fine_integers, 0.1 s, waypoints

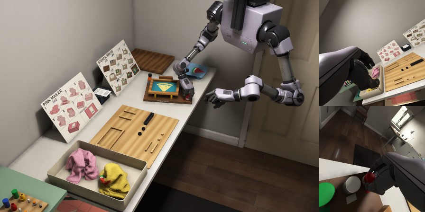R 123 -336 54, 2 1 -100, -5 100 1, 28, tips 15 25 124, 22 68 125, 5 68 125, -12 43 56, -28 40 51. L 434 181 411, 35 -41 -84, -54 65 -54, 40, tips 15 -19 124, 23 -74 126, 5 -74 125, -11 -40 66, -27 -38 59. Base. Camera 1531 1179 1450, -49 -65 -59, -80 60 1
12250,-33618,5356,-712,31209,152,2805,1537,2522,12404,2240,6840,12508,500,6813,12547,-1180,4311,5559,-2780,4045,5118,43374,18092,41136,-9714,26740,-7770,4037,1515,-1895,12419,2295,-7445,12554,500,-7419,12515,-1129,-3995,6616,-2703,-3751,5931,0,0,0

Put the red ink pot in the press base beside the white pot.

12214,-33592,5352,-716,31211,131,2371,1536,2417,12405,2239,6939,12514,500,6812,12645,-1159,4224,5555,-2738,3963,5113,43366,18082,41129,-9716,26743,-7775,3996,1521,-1968,12450,2335,-7381,12558,500,-7397,12524,-1150,-4017,6596,-2735,-3771,5899,16,17,-2
